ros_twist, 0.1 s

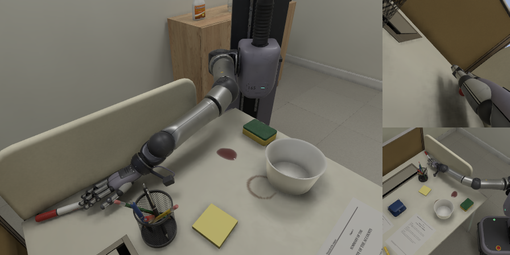R 697 -420 726, 25 -27 -93, 52 -77 37, 25, tips 46 87 63, 22 120 82, 4 128 86, -15 121 82. Camera 1034 -151 1262, -78 -13 -61, -12 99 -5

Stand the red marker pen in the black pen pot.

twist: {linear: {x: -0.002, y: 0.001, z: -0.006}, angular: {x: 0.00, y: 0.00, z: 0.00}}
gripper: {position: 0.025}
thumb: {thumb_x: 0.000, thumb_y: 0.000, thumb_z: 0.000}
index: {index_x: 0.000, index_y: 0.000, index_z: 0.000}
middle: {middle_x: 0.000, middle_y: 0.000, middle_z: 0.000}
ring: {ring_x: 0.000, ring_y: 0.000, ring_z: 0.000}
